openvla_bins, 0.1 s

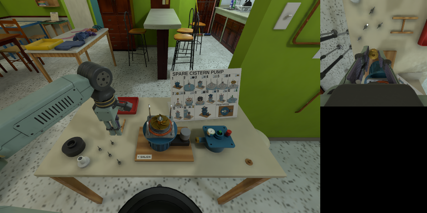R -182 92 519, 0 73 69, 0 -69 73, 24. Base. Head 0 43. Camera 594, 0 -73 -68

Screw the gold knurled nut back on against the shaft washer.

133 114 115 128 128 128 31 128 128 128 128 128
